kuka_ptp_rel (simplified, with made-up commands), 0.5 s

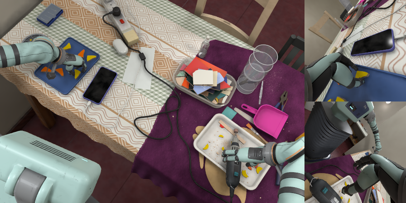R joints 101 69 -96 68 -61 103 40, 550 -275 171, 1 12 -99, -45 89 11, 61, tips 12 3 105, 18 76 105, 3 76 105. L joints 32 84 -36 100 98 -43 2, 513 388 15, -1 0 -100, -88 48 0, 15, tips 12 -20 104, 13 -58 106, 6 -36 62. Torso joints 170. Base. Camera 126 -202 1155, 38 23 -90, 63 -77 7

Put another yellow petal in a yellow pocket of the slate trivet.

R: PTP_REL {A1 0.01, A2 -0.12, A3 -0.01, A4 -0.15, A5 -0.02, A6 0.06, A7 -0.03}
R: GRIP(61.4)
L: PTP_REL {A1 -0.01, A2 -0.37, A3 -0.10, A4 -0.37, A5 -0.10, A6 0.06, A7 -0.28}
L: GRIP(7.1)
L: SET_thumb({thumb_x -0.1, thumb_y -5.5, thumb_z 0.0})
L: SET_index({index_x 0.8, index_y 6.3, index_z -0.1})
